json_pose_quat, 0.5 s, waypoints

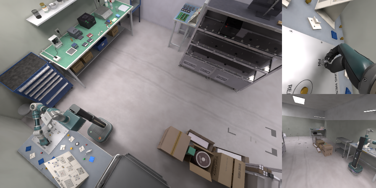R 448 -239 897, 21 -12 -97, 50 87 0, 7, tips 15 33 124, 24 56 126, 6 53 125, -10 43 56, -22 42 51. Base. Camera -127 846 2585, -36 -21 -91, -51 86 1
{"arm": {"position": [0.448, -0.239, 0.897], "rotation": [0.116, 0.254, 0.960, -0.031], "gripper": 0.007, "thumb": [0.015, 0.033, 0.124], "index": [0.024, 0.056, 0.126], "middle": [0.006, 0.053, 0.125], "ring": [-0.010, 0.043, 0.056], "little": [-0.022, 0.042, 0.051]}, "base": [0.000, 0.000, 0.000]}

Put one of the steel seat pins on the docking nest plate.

{"arm": {"position": [0.448, -0.242, 0.891], "gripper": 0.000, "thumb": [0.017, 0.044, 0.121], "index": [0.022, 0.048, 0.124], "middle": [0.005, 0.050, 0.124], "little": [-0.021, 0.042, 0.051]}}
